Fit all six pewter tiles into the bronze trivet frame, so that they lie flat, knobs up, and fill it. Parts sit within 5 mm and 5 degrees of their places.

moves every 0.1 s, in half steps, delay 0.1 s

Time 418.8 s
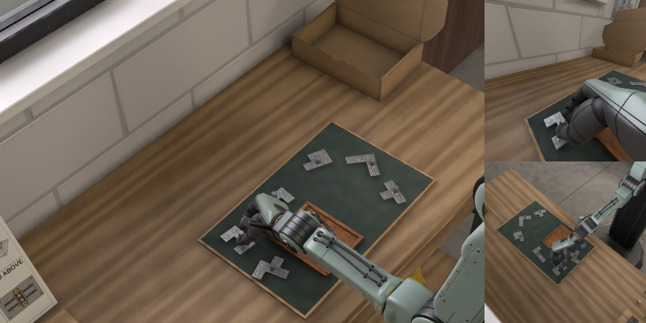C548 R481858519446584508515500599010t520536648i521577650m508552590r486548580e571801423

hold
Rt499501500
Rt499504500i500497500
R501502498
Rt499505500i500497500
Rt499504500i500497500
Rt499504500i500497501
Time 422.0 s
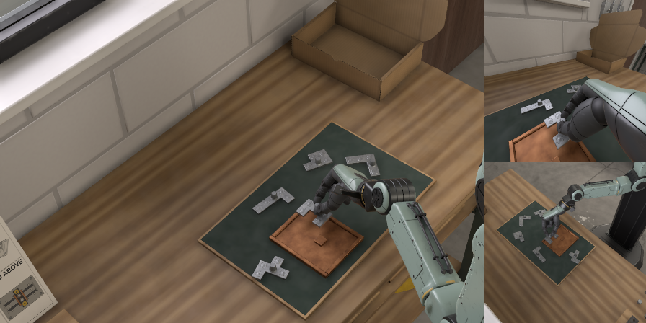C548 R525851531445584504507500600000t520543648i521571650m508554576r486552568e581802416

R500520500499496504500
R501520498499498504500
R500516500t503514495
R500514500499498502500
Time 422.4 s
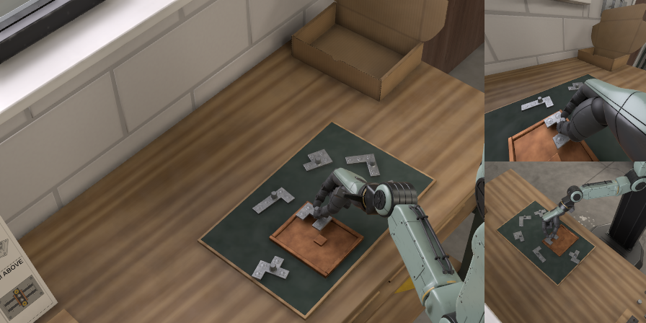C548 R525855531443582502505501600000t520543648i521571650m508554576r486552568e581802416

R500510500
R502506501500500500500
R501502503501502498500
R501502503
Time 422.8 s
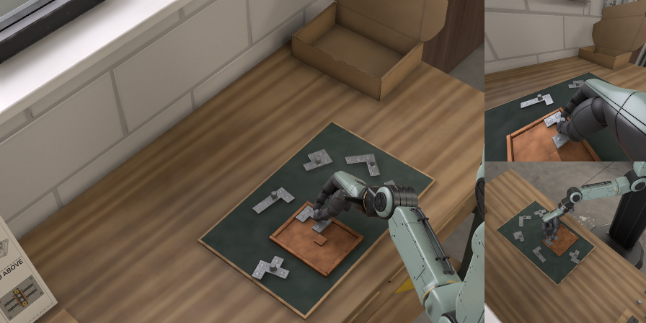C548 R525857531443582501505502600000t521543648i521571650m508554576r486552568e580802417

R500502500500502500500
R500502500
R500500500
hold
hold
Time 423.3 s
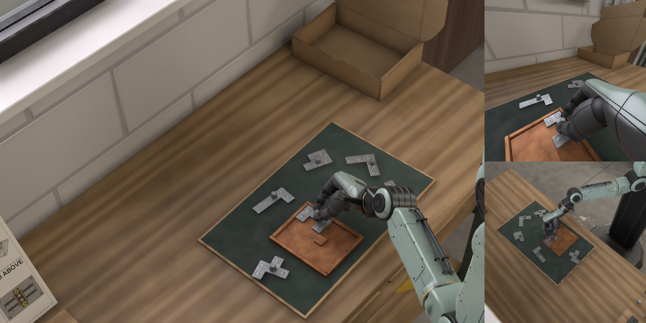C548 R525857531443582502506502600000t521543648i522570650m508554576r486552568e580802417

hold
Rt501507498i501493498
R500498500t500499500i500499500
Ri500501500
R500498500
R500490500t501500500i500501500
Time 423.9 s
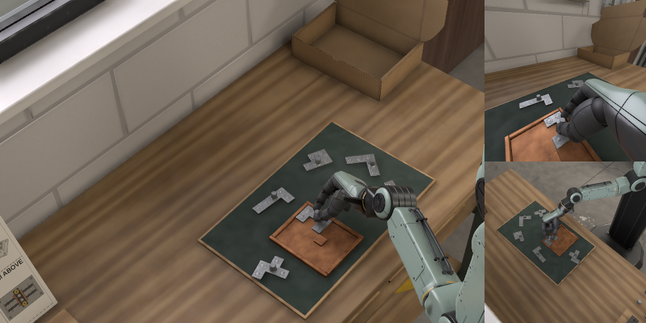C548 R525857531443582502506502600003t520541649i521572650m508554576r486552568e580802417

R503480503500504500500t501499500i500501500
R510468508500512500500t500495500i499505500m500500501r500500501
R516462514500522500500t499495500i499504500m500499506r500498505
R525474524500534500500t499496500i499503500m500499505r500499506
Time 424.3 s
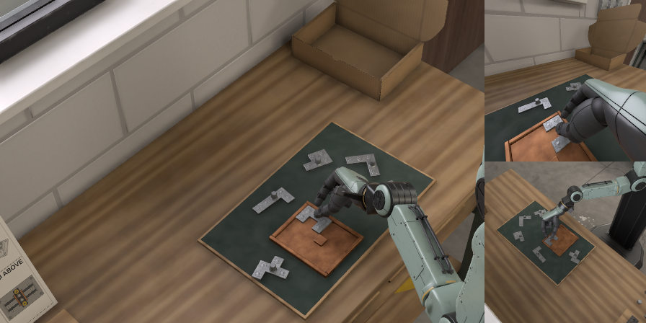C548 R526853532443582505510501599005t521539649i521574650m508554576r486552568e581802416

R533488531500542500500m499499509r500499506
R537496534501546498500t499499500r500499506
R536500536501548498500m500500506r500498505
R536502536501550498500
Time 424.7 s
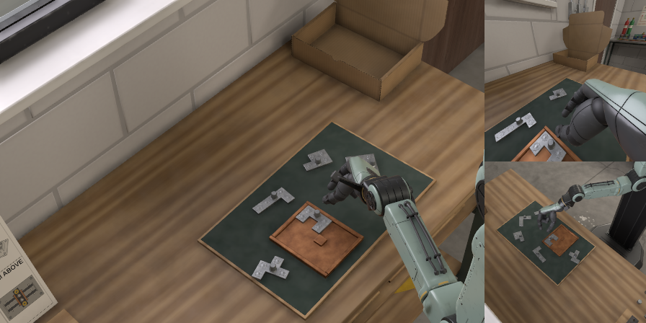C548 R534849541449582524544501590010t520535649i521577650m508552587r486550577e580802417

R537500539501550498500r500499502
R536500541501552498500m500500501
R536502541501552498500
R538502541499554497500
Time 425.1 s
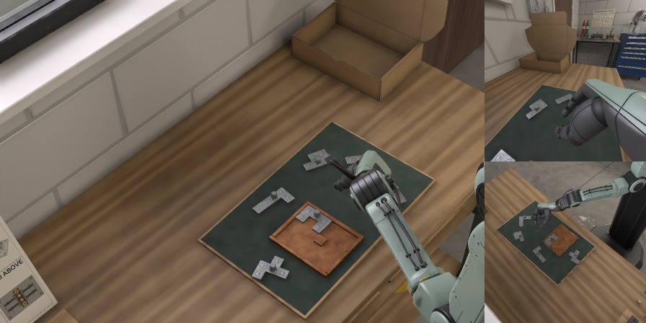C548 R542849549459582540571501570010t520535649i521577650m508552589r486548580e578801422

R538500543499554497500
R535500544499554497500
R537502545499554497500
R536502543499552497500
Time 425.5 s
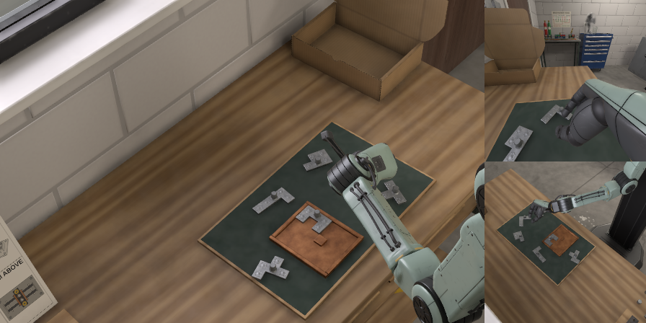C548 R551849559479582552593501537010t520535649i521577650m508552589r486548580e571799436

R533506539498548499500
R525510530498538499500
R517512519498524499500
R509510510498512499500
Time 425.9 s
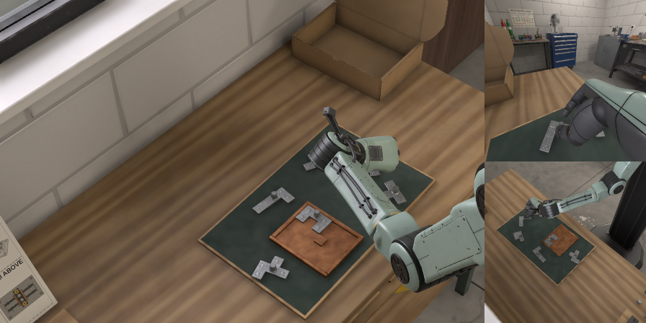C548 R559850568498582557600501503010t520535649i521577650m508552589r486548580e563792453

hold
R500500500
hold
hold
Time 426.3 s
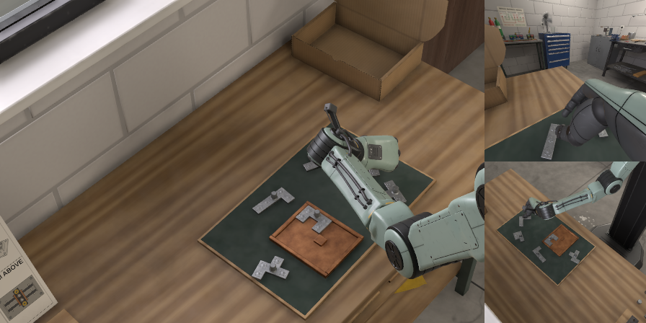C548 R560852569501583556600500497010t520535649i521577650m508552589r486548580e562790457

hold
R500518500
R501534498
R501532498
R500522500
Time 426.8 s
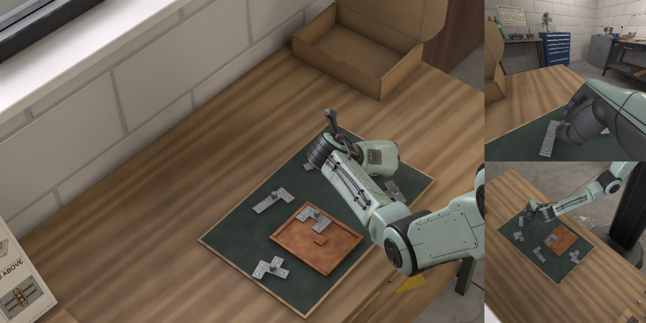C548 R560856569501583556600500497010t520535649i521577650m508552589r486548580e562789458

R500510500
hold
hold
hold
hold
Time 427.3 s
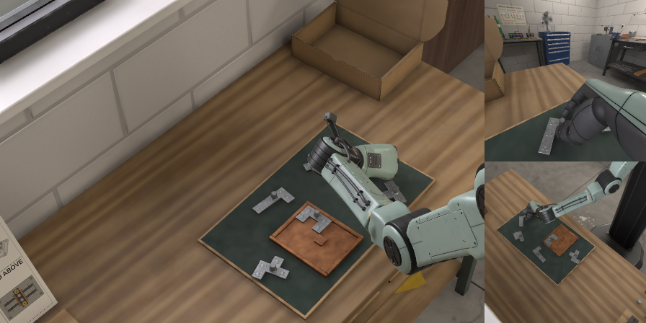C548 R560858569501583556600500497010t520535649i521577650m508552589r486548580e561789458

Rt500503500i501496500
Rt500505500i501495500
Ri501495500
Rt500504500i500495500
Rt500504500i500495500
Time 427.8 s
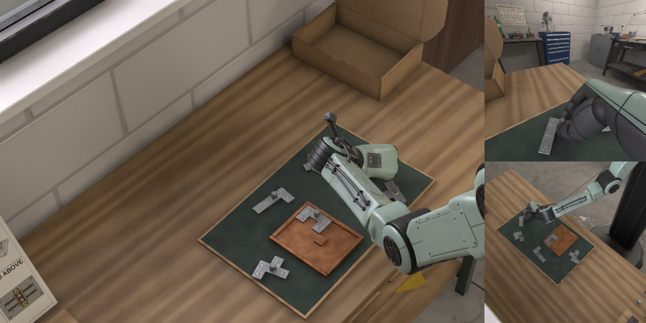C548 R560858569501583556600500497003t520540649i522572650m508552589r486548580e561789458

Rt500499500i500499500
Rt500505499i501494498m500500499r500500499
Rt501511497i502488496m500500496r500500496
Rt502515495i503485494
Rt501514495m500500496r500500496
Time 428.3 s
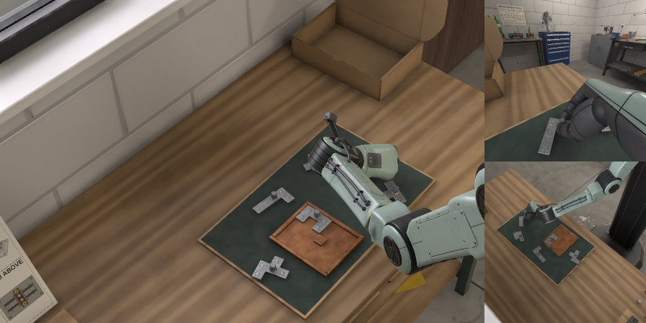C548 R560858569501583556600500497000t520541649i522569650m508552587r486548577e561789458

R498494499t501515495i502484495m500500496r500500497
R498486499m500500496r500500497
R497474497501496498500m500500496r500501497
R494460494501490498500m500500496r500501497
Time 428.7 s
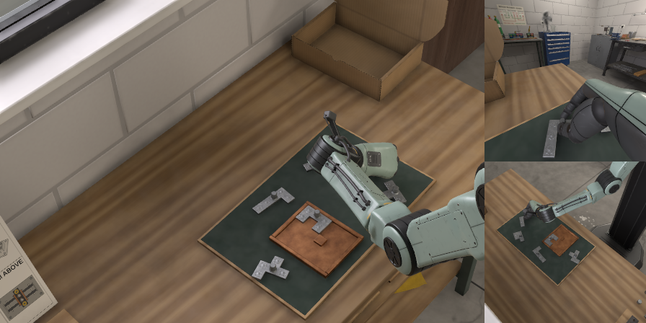C548 R560856569501583556600500498000t518542648i521569651m508552582r486548573e562789458

R486460485500480500500
R477468475499466502500t505515495m500501497r500501497
R470482466500456500500
R467492463502450501500
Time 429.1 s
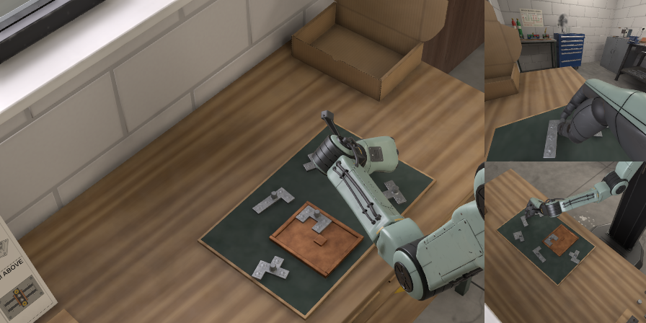C548 R555849564490583554598500518000t518542648i521569651m508553577r486550569e565794448

R466498464502448501500m500501499r500502498
R465498466502448501500
R465500466499448502500
R465500466499448502500
